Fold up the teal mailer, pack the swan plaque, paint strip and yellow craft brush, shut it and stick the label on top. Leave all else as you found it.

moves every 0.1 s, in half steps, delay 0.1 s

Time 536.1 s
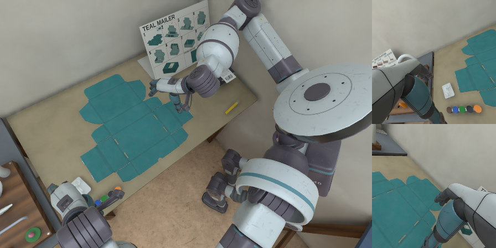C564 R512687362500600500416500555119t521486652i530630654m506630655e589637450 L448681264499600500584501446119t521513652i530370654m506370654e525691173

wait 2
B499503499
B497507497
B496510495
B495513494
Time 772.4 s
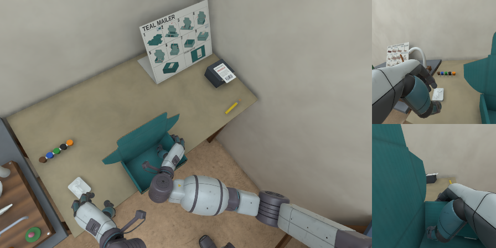C564 R516726328474572565581480555044t521526653i530591655m506590655e620698257 L457695263488589543592526471038t521471653i530413655m506413654e478676119

R502502501
Ri500498499
hold
Ri500498500 L500502500
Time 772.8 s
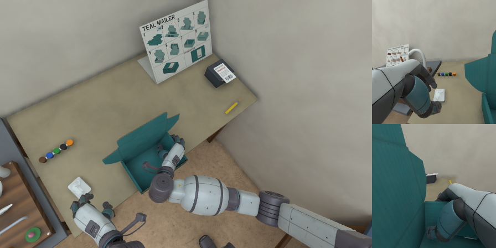C564 R516726329474572565581480555044t521526653i530591654m506590655e620698257 L457695263488589543592527470038t521471653i530413655m506413654e477674117

Rt501500500i500501500m500496500
R503502502500502500500m500495500
R505502504m500499500
R505502504500504497500t500511498i500493499m500498499
R503502505t501522496i500487498m500495498
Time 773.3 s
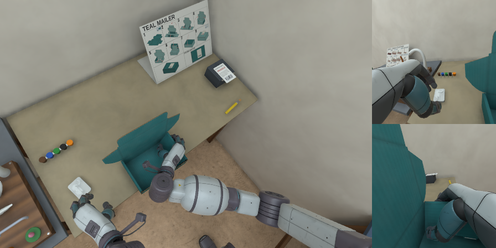C564 R517726329474572565582480554044t522525653i530591654m506588655e620698256 L457695263488589543592527470038t521471653i530413655m506413654e477675117

R502502504t501528493i499482496m500491497
R503502502500502500500t501520494m500492497
R505502504t501517495i500483496m500492498
R505502504500502500500
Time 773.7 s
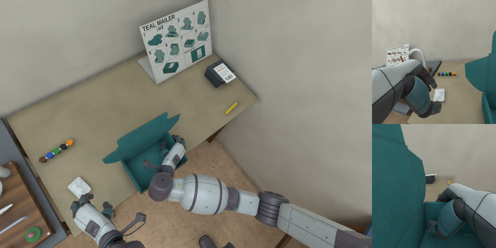C564 R517727330476572565583479552021t522541650i529583653m506582652e620698257 L457695263488589543592527470038t521471653i530413655m506413654e477675117

R505500504t501517495i500484496
R503502505t501519494i499484495m501493498
R503502505t501520494i499484495
R502500504501502498500
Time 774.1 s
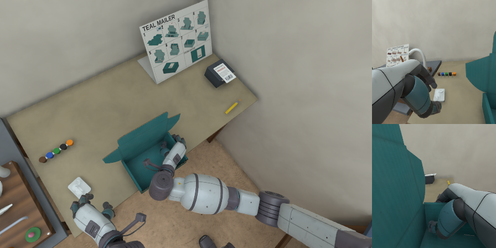C564 R518727330476572565583480552020t522540651i530581653m506579653e620698257 L457695263488589543592527470038t521471653i530413655m506413654e477675117

R503500505
hold
R505500504
R503500502
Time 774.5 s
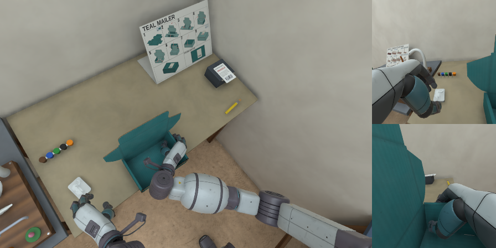C564 R519726331477572566583480551019t522540651i530581653m506579653e620698257 L457695263488589543592527470038t521471653i530413655m506413654e477675117

R503500502
hold
R502500501
hold
hold
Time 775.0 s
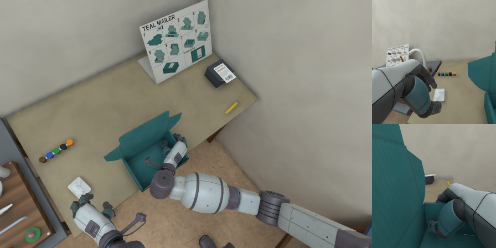C564 R519726332477572566583480551019t522541651i530581653m506579653e621698257 L457695263488589543592527470038t521471653i530413655m506413654e477675117

L500500500
Rt501526491i500479494m500491497
Rt501527490i500478493m500490497
Rt501528489i500477492m500489496
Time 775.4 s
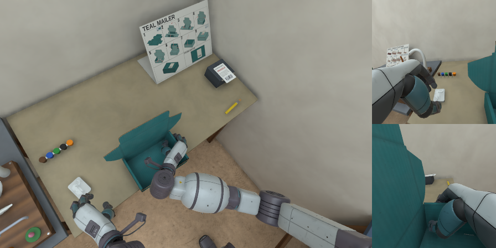C564 R520726332477572566583479551016t522542651i530579654m506578653e621698257 L457695263488589543592527470038t521471653i530413655m506413654e477675117

Rt501527489i499479492m500490496
Rt502522492i499483494m500492498
hold
Rt503523491i500481493m501491497
Rt502518493i500484494m501491497
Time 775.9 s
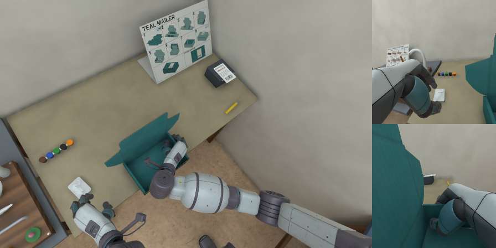C564 R519726332477572566583479551003t521549650i529573653m506573653e621698257 L457695263488589543592527470038t521471653i530413655m506413654e477675117

Rt502515494i500486495m500492497
Rt502519493i499484494m500491497
Rt501514495i499487495m500493497
R499506502t501510497i500491497m501495498
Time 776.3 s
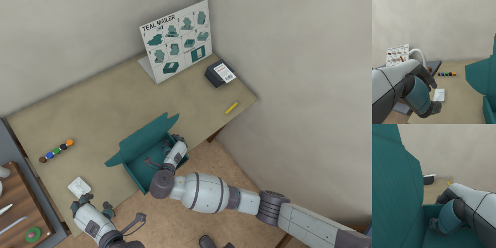C564 R520726332477572566583479551004t521548651i530572653m506572653e621698257 L457695263488589543592527470038t521471653i530413655m506413654e477675117

R499516502504500501500t500508498i500493498m501496498
R499526502508498503500t500506498
R499534504508498503500t500507498m500496498
R498534506506498502500t501510497i500493498m500497499
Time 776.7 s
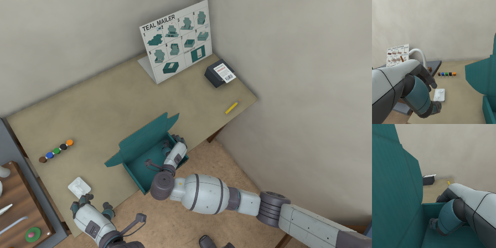C564 R519728332476570567583480551005t522548651i530573653m506573653e621698256 L457695262487589543592527471038t521471653i530413655m506413654e477674117

R498538506510498503500
R499536507515496504500t501509497m500496499
R499536507518498504500t500507498
R501534508521498506500
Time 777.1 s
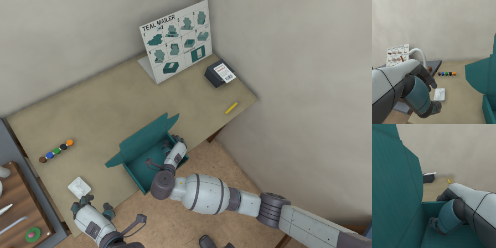C564 R519729331475572565583481552004t524550651i530574654m506574654e621698256 L457695262488589543592527470038t521471653i530413655m506413654e477674117

Rt499506498
R501532508522498507500
R501530508t499505498i499492497
hold
R501528508
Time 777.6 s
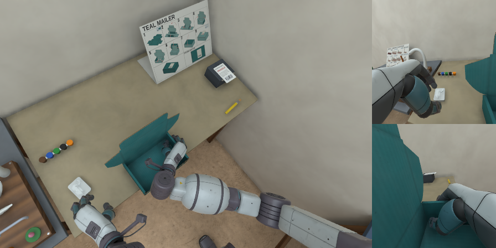C564 R519729331475572565583481553004t524550650i530575654m506574654e621698256 L457695262488589543592527470038t521471653i530413655m506413654e477675117

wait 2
R501524508519498505500t500510497i500489497m500493498
R501514508513498503500t500511496
R500504510508498503500t500512496i499489496
R499500512502500501500i499489496
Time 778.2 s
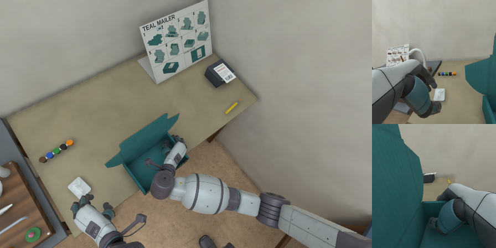C564 R519729331476572565583480553004t524549651i530574654m506574654e621699256 L457695262488589543592527470038t521471653i530413655m506413654e477675117

R498500509500500500500m500494497
hold
R500502503502500501500t500507498i500493498m500496498
R499504507
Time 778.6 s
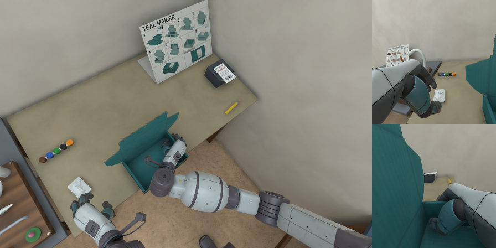C564 R519728333476573564583481553004t523549651i530574654m506573654e620698256 L457694263487589543592527470038t521471653i530413655m506413654e477675117

R498504516
R496508525498502499500
R494506533
R493508538498502499500
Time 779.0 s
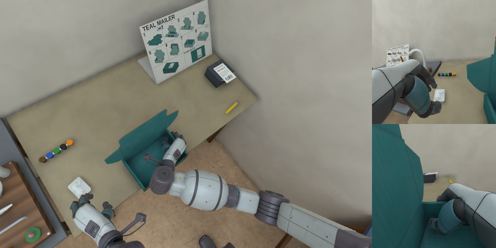C564 R518728336476573564583481553005t523548651i530574654m506573654e619697257 L457694263487589543592527471038t521471653i530413655m506413654e477674117

R493508538
R491510537498502499500t500511497i499491497m500494498
R494510531t500512496i499490497
R497510523498502499500t501514495i500488496m500493497
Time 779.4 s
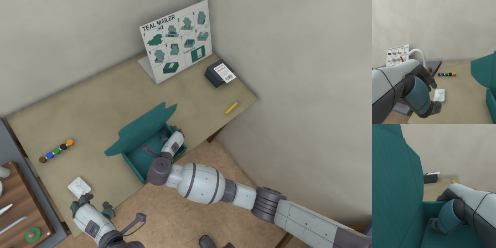C564 R516729344477574564583481552004t523549651i530574654m506573654e615695260 L457694263487589543592527471038t521471653i530413655m506413654e477674117

R500510513i500488496
Rm501493497
R500510503
hold
hold
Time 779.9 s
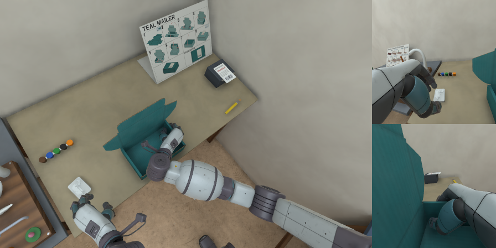C564 R516729347478574564584481551004t524549651i530574654m506574655e614694261 L457695262487589543592527470038t521471653i530413655m506413654e477675117

Rt500507498i500494498m500496499
Rt500499500i500499500m499500500
Ri500501500m500501500
hold
Rt500500499i500501500m500502500
Rt500499500i500501500
Rt500495500i500505500m500507501
Rt499487501i500509500m500512501
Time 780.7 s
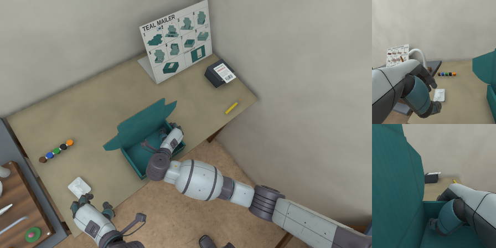C564 R516729347478574564584481551008t523546651i530576654m506574653e613694262 L457695262487589543592527470038t521471653i530413655m506413654e477675117

Rt498483502i500510500m500516501
Rt498488501m500514500
Rt498490501m500504500
Rt497491501m500497500
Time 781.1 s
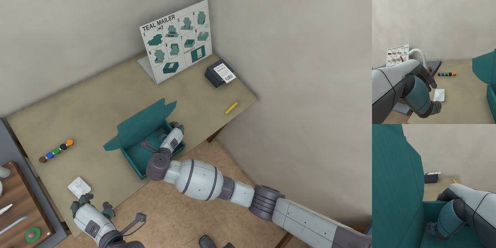C564 R516729347479574564584481551033t524535652i530586654m506591654e613694262 L457695263487589543592527470038t521471653i530413655m506413654e477675117

Rt497490502
Rt496490502
Rt496489502
Rt495489502
hold
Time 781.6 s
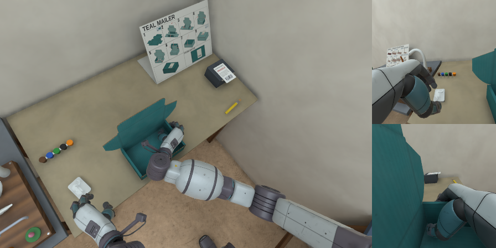C564 R516729347478574564584481551035t523532653i530587654m506587654e613694262 L457695262487589543592527470038t521471653i530413655m506413654e477675117

R500496500500498500500t494489501
R500484497500494500500t494489501
R502472497501484498500
R505462497501472498500t500501500
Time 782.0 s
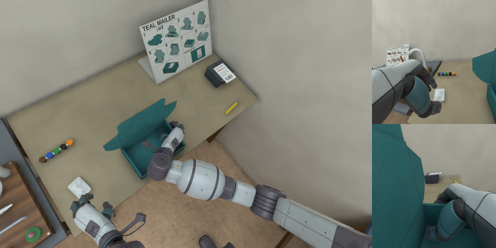C564 R516726347476574563582481554045t518522654i530587654m506587654e615695262 L457695263488589543592527470038t521471653i530413655m506413654e477675117

R512456494500464500500t503507499
R516450490500460500500t503507499e593494530
R517448488500460500500t502505499e597488536
R520446488500460500500e597484536
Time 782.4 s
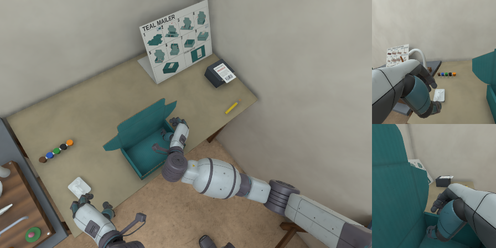C564 R518717345462574555566480572039t521527653i530587654m506587654e630695266 L457695263488589543592527470038t521471653i530413655m506413654e477674117

R523446490500460500500e598478537
R528442497499458502500
R526454500499468502500
R516476500499482502500
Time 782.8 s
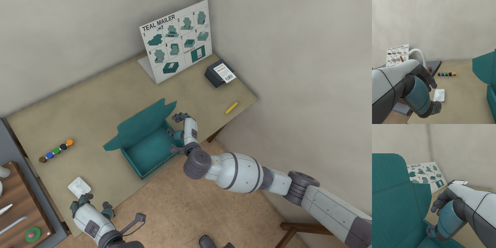C564 R522705344448574542543480588038t521529653i530587654m506587654e650690274 L457695263488589543592527470038t521471653i530413655m506413654e477675117

R503496500500494500500
hold
hold
hold
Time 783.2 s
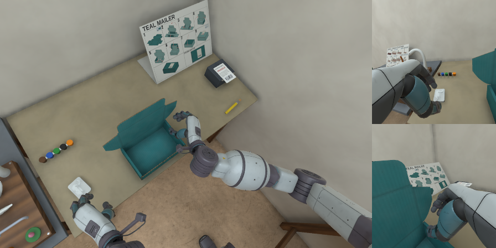C564 R523704343446574540539480590038t521529653i530587654m506587654e655688276 L457695263488589543592527470038t521471653i530413655m506413654e477675117

R503500500
R503500500
hold
hold
hold
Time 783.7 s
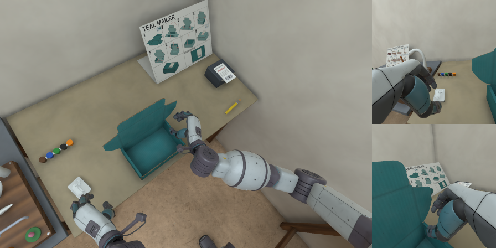C564 R523703343446574540539480590038t521529653i530587654m506587654e655688276 L457695263488589543592527470038t521471653i530413655m506413654e477675117

B500504500
B500511500
B500519500
B500525500
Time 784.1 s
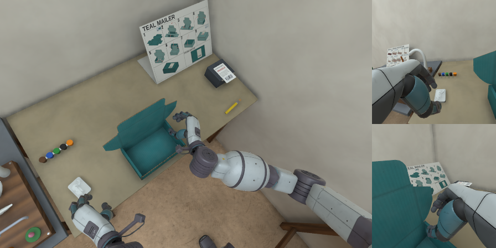C564 R522704342445574540539481590038t521529653i530587654m506587654e654688275 L455695261487589543592527470038t521471653i530413655m506413654e476675116

B500530500
R498500499 B500533500
B499533500
B499531500
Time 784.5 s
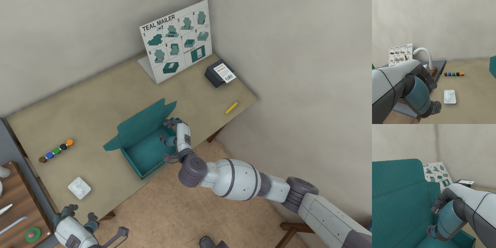C564 R511703334446574540539480590038t521529653i530587654m506587654e645688268 L445695253487589543592527470038t521471653i530413655m506413654e466675108

B500528500
B500523500
B500515500
B500507500
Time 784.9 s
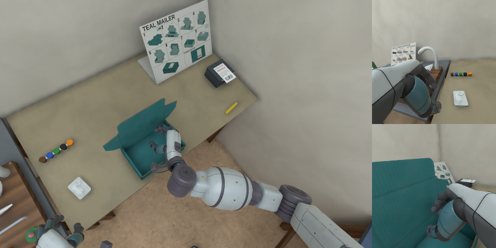C564 R502703326446574540539480590038t521529653i530587654m506587654e635688260 L436695246488589543592527470038t521471653i530413655m506413654e457675101

hold
hold
hold
hold
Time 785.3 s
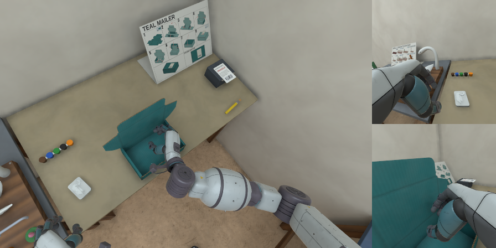C564 R502704326446574540539481590038t521529653i530587654m506587654e634688259 L436695246488589543592527470038t521471653i530413655m506413654e455675100

hold
hold
hold
hold
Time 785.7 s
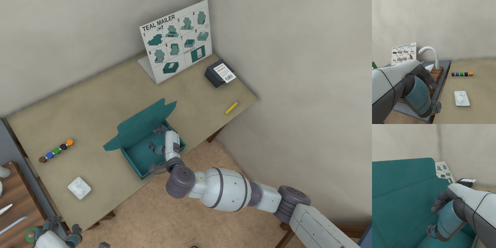C564 R502703326446574540539480590038t521529653i530587654m506587654e634688259 L435695245488589543592527470038t521471653i530413655m506413654e455675100

R536490519504500488500 L498504509498514503500t500503501i500497500m500497500
R574482536511498476500e558468530 L495508519493530505500t500507501i500493500m500493500
R594478546514496470500e574454538 L491510524492538507500t500509500i500491500m500491500
R594482546512496472500e575452534 L494510523492538507500t500511500i500490500m500490500
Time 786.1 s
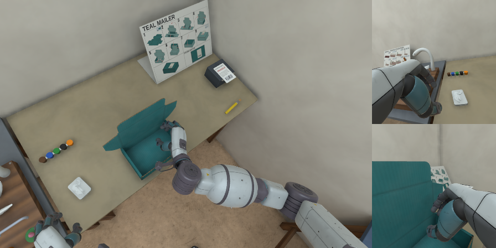C564 R515701332456578544535469589038t521529653i530587654m506587654e643683264 L435696248491591541584529454051t521477653i530406655m506406654e451669099

R591484549510496475500e575450531 L494508523493538505500t500511500i500490500m500489500
R590490551507494478500e577446528 L493508522492538504500t500510500i500490500m500490500
R589494555504494482500e580442525 L493510522492538504500
R588496559500492484500e582436522 L491508524493536505500
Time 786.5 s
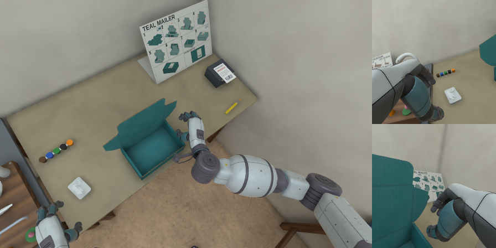C564 R532699342466581548527460588038t521529653i530587654m506587654e656674268 L434698252497593537570528434073t521489653i530395655m506395654e445663099

R587500561496490489500e582430519 L494510523493536505500
R587504564495488491500e582426516 L494508523493538505500
R587508564493488492500e578424514 L493508525493538505500
R587508564492488494500e571422513 L493510525493538505500
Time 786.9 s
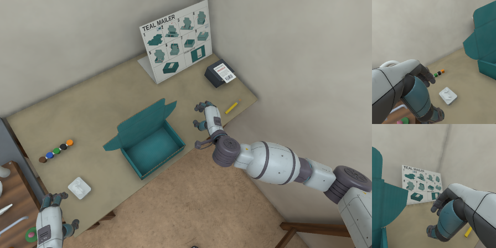C564 R551699355470585543517460590038t521529653i530587654m506587654e673660273 L433701257502595532549527417076t521490653i530393655m506393654e437654102

R586504565492488494500e565420511 L493508525492538504500
R581504562495490493500e554424509 L494508523492538504500
R551502538497494498500e533452506 L493506525493536505500
R520502513498498499500 L494510523492536507500
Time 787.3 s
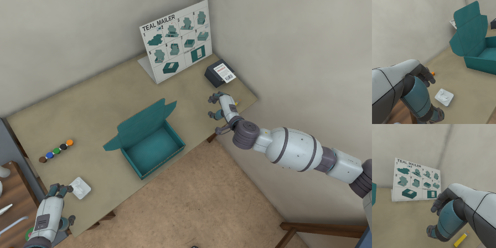C564 R568701368471588538508463593038t521529653i530587654m506587654e686644275 L432703262505597525523523406077t521490653i530393655m506393654e430645109

L494510523491538505500
R497496500 L492504527492538504500
L495508526492536504500
L497510526493536505500e492486555
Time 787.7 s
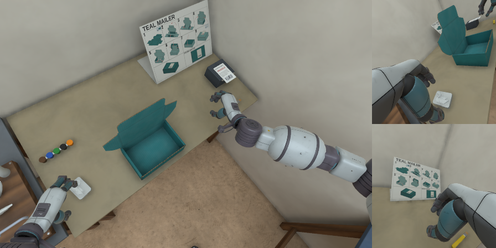C564 R569701368471588537508464593038t521529653i530587654m506587654e688642275 L431705267506598518496518402077t521490653i530393655m506393654e426638118

L496508525492536507500
L495506526492536507500
L497512523491538505500
L496510525491538505500
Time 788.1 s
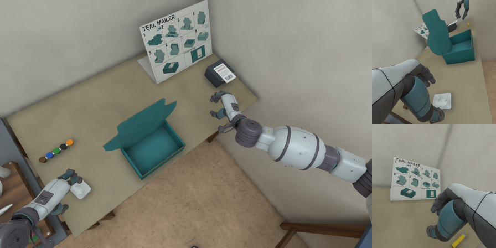C564 R569701368471588537508464593038t521529653i530587654m506587654e687642275 L430707272505599511470512405077t521490653i530393655m506393654e425637130

L495506526492536507500
L499510524492536507500
L498514522492534507500
L497516520493528505500
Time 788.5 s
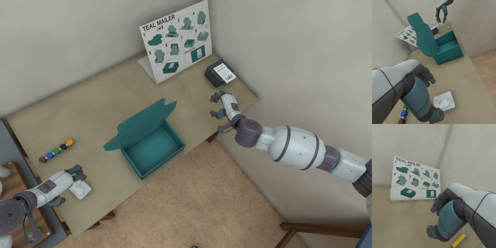C564 R569701368471588537508464593038t521529653i530587654m506587654e687642275 L429709277503600504445505416077t521490653i530393655m506393654e427639144

L497532513495518503500
L499540504496508502500e509508527
L500530500
hold
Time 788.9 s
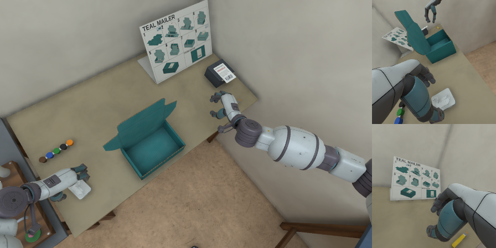C564 R569701368471588537508464593038t521529653i530587654m506587654e687642275 L428716279501600500436501423077t521490653i530393655m506393654e429640153

hold
hold
hold
hold
hold
